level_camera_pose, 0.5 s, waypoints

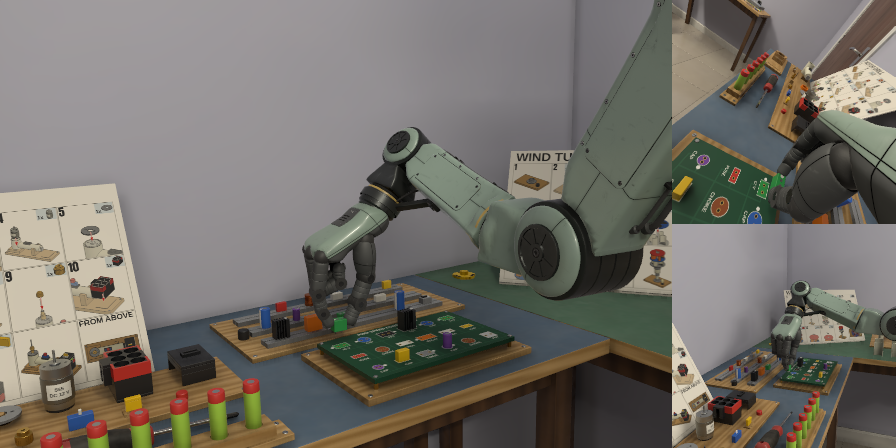R -6 284 836, -6 100 -3, -92 -7 -39, 5, tips 20 40 148, 21 75 150, 9 54 75, -14 52 68. Base. Camera 1104, -1 18 98, 100 4 0
R498571459494600497408493461005t500500500i500500500m500500500r500500500 B500500500

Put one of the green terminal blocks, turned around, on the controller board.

R499574457495600496410494456000t501511496i502488496
